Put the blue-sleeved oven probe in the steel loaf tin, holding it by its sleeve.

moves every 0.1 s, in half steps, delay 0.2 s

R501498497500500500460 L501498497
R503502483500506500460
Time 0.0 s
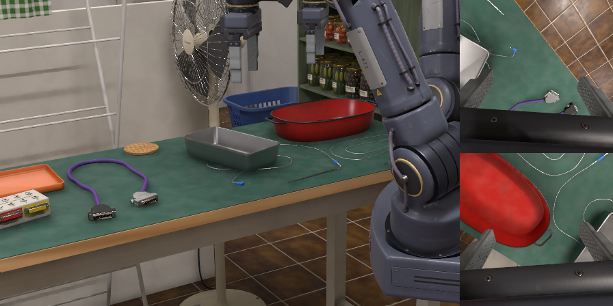C518 R553594730500600500471500404110e615527683 L507582632500600500471500404110e551528567

R509510463500514500460
R513520436500526500500
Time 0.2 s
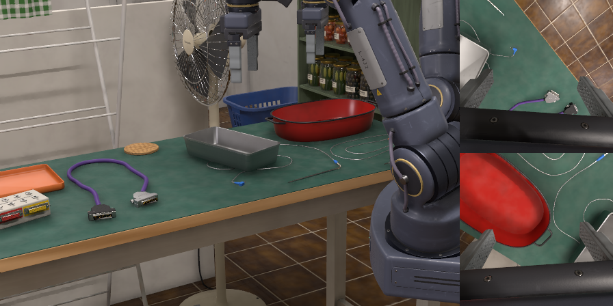C518 R553594729500600500470500405110e616527683 L507582632500600500471500404110e551528567

R516530415500538500500
R518540403500548500460
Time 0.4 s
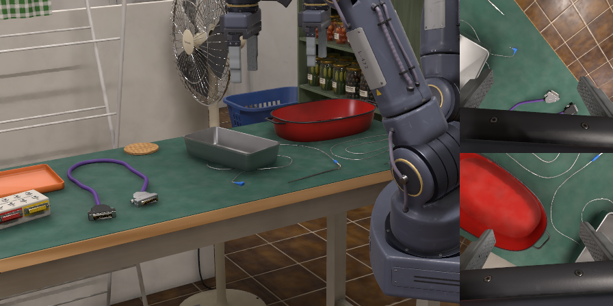C518 R554596724500600500462500407100e618526680 L507582632500600500471500404110e551528567

R518546400500552500460
R518552403500554500460
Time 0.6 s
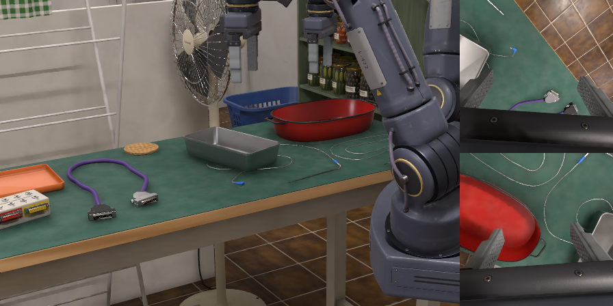C518 R556600714500600500447500415072e623525676 L507582632500600500471500404110e551528567

R518556407498556501467
R517566413498556501500
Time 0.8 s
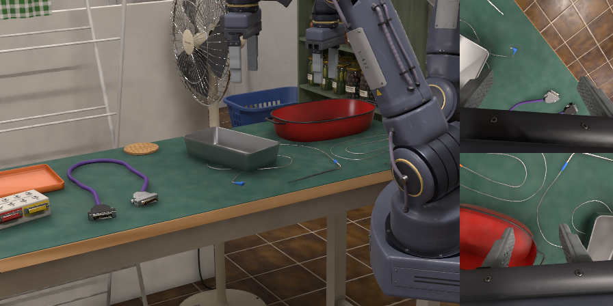C518 R558606704500600500432501426043e626525674 L507582632500600500471500404110e551528568

R515574421500554500500
R512582435500552500500
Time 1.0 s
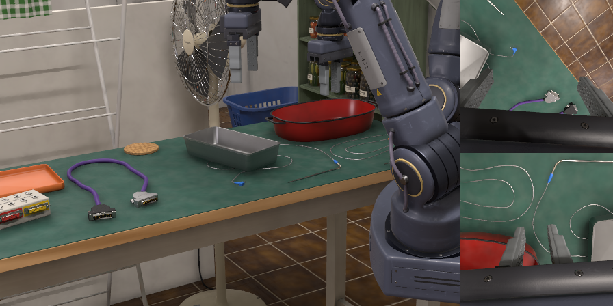C518 R559613695500600500419500442024e628524672 L507582632500600500471500404110e551528568

R510590450498548501500
R508578468498534501500
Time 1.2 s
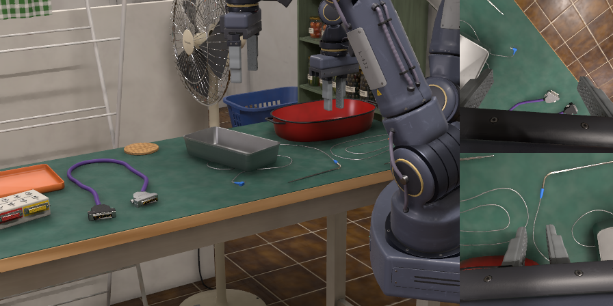C518 R561621688500600501409501458024e627525673 L507582632500600500471500404110e551528568

R505560482500520500500
R502534492501510502500
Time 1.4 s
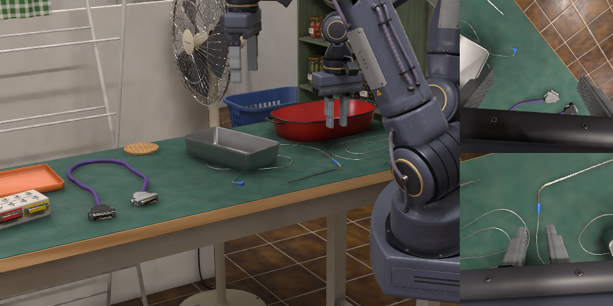C518 R561630684500600500405500470024e624525676 L507582632500600500471500404110e551528568

hold
R502500499
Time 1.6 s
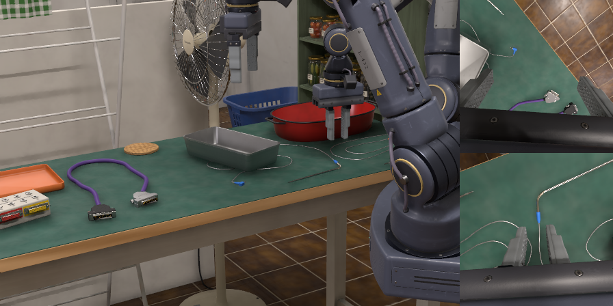C518 R561634684500600500403500474024e621525678 L507582632500600500471500404110e551528567

hold
hold
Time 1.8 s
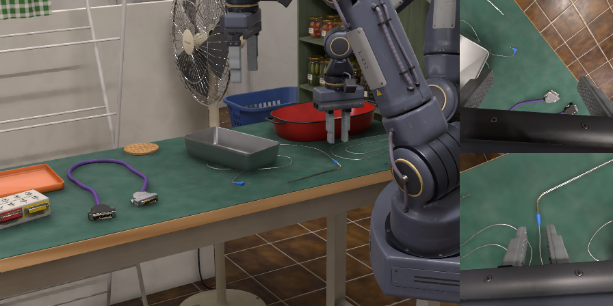C518 R561635684500600500403500474024e621525678 L507582632500600500471500404110e551528567

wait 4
R499526498
R497554499
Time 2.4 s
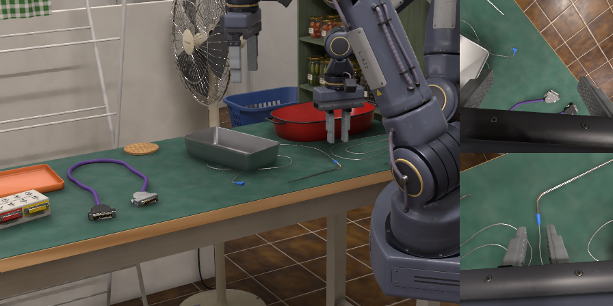C518 R561635684500600500403500474024e621525678 L507582632500600500471500404110e551528567

R497562499 L502500499
R499550498500500500476
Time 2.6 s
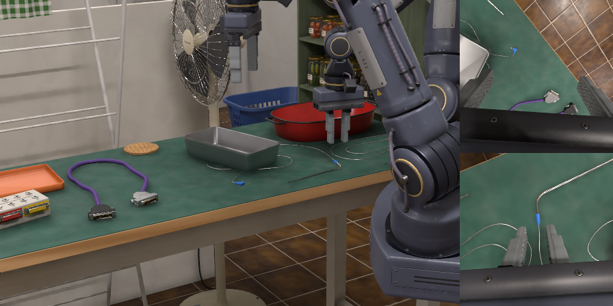C518 R561640684500600500403500474024e616526681 L507582632500600500471500404110e551528567

R501532497
R502516499
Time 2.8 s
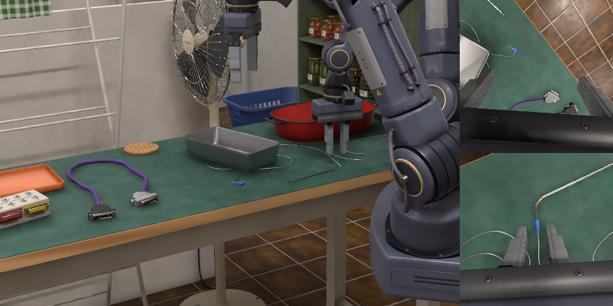C518 R560645684500600500403500474024e612528685 L507583632500600500471500404110e551528567

R502504499
hold
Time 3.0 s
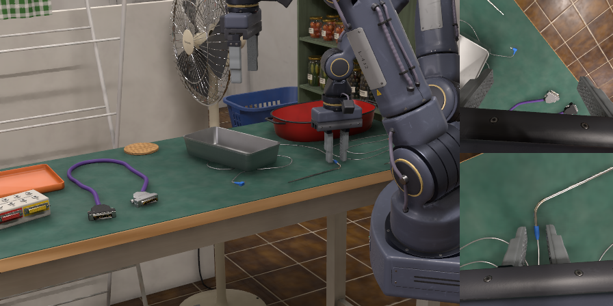C518 R560648684500600500403500474006e610528686 L507582632500600500471500404110e551528567

hold
hold
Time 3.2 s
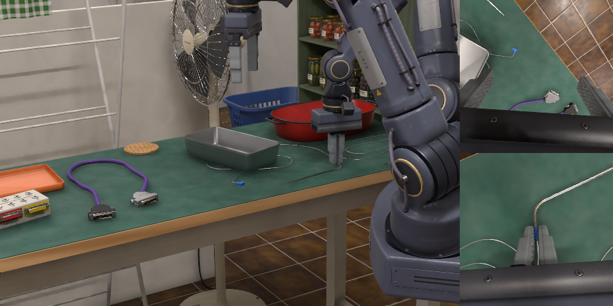C518 R561648684500600500403500474005e610528686 L507582632500600500471500404110e551528567

hold
R497476499
R488450503500498500500
R467430512499486503500
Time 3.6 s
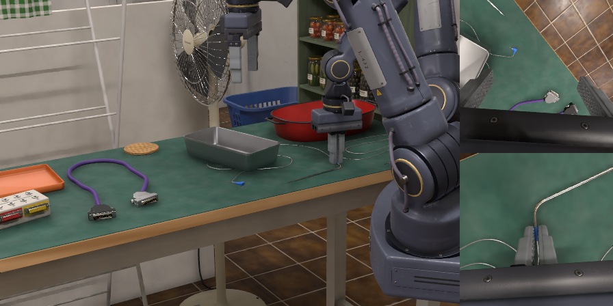C518 R561648684500600500403500474005e611528685 L507583632500600500471500404110e551528567

R444426520501472504500
R425430528500456507500
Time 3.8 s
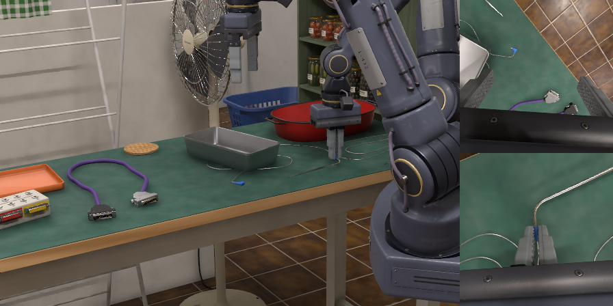C518 R559642685500600500404500473005e614527683 L507582632500600500471500404110e551528567

R414444530501442509500
R414460533502438511500
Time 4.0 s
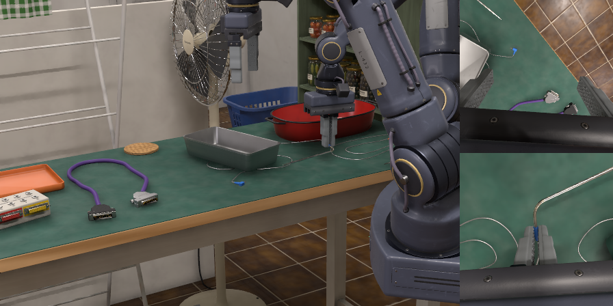C518 R552634687498600500408498462005e614527683 L507582632500600500471500404110e551528567

R414470533502438513500
R414476533502436513500
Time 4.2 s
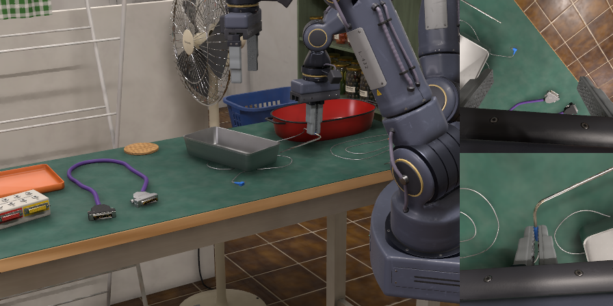C518 R541628691494600499421495439005e611528685 L507583632500600500471500404110e551528567

R417480530502436513500e456526543
R418484528502436511500
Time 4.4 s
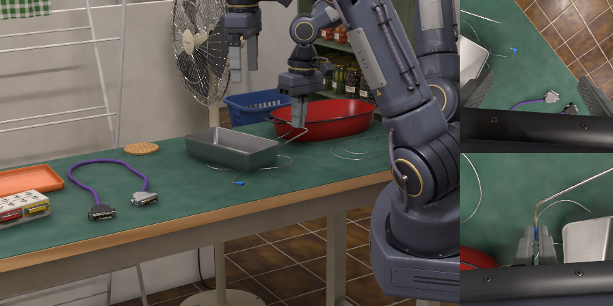C518 R534626694490600498433492426005e606530688 L507582632500600500471500404110e551528567

R417488530502436511500
R416492529503436512500
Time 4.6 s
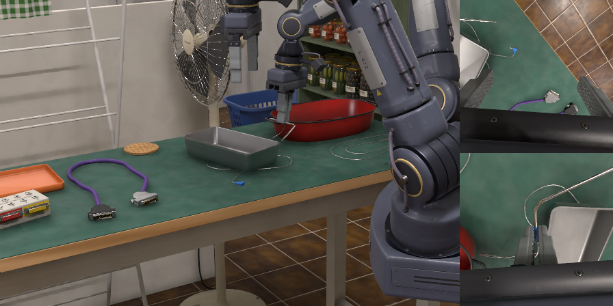C518 R525624697487599495452490413005e602533693 L507582632500600500471500404110e551528567

R415492531502436513500
R414496530502436513500
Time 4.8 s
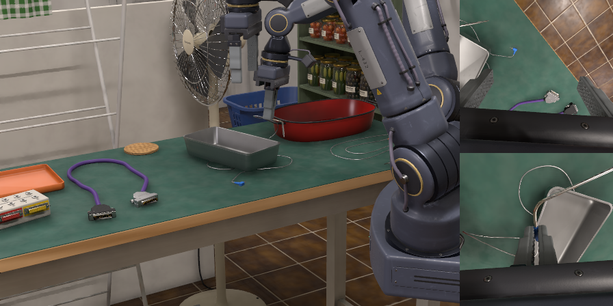C518 R517623700485599493474489404005e596537698 L507583632500600500471500404110e551528567

R410498530500436512500
R408504531502438511500
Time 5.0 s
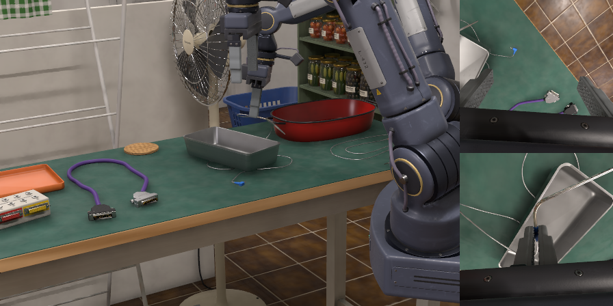C518 R508623704483598489496489401005e590542702 L507582632500600500471500404110e551528567

R412508529502446511500
R428510525501462509500
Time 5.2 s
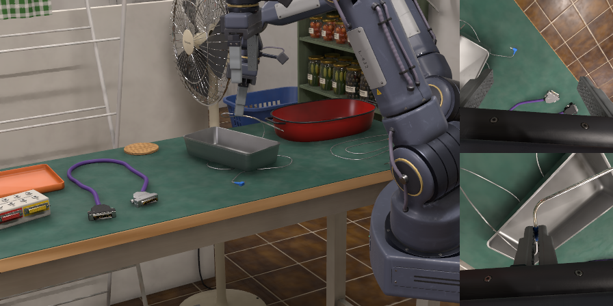C518 R498623707482597485519489403005e582549706 L507583632500600500471500404110e551528567

R452510517502480506500
R477504508502492503500
